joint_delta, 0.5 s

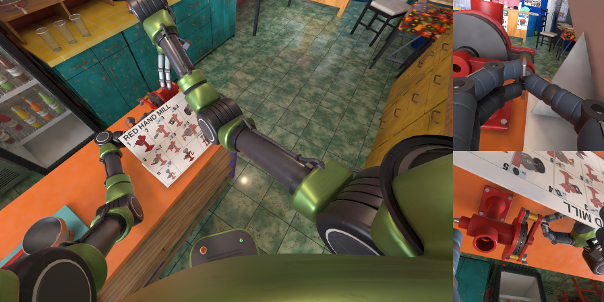R joints -25 65 62 -22 -99 -142, 721 51 349, -9 8 -99, -93 34 11, 126, tips 0 -75 146, 12 74 147, -12 74 147. L joints 16 26 62 92 -105 1, 694 157 170, 66 -76 0, -75 -65 6, 0, tips 0 5 140, 12 -12 146, -12 -11 146. Torso joints 653. Base. Camera 99 -14 782, 49 -12 -87, -23 -97 0

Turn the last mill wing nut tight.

R501500501501500499500 L493472617271544242500t500468475i500534479m500533479 B500500500
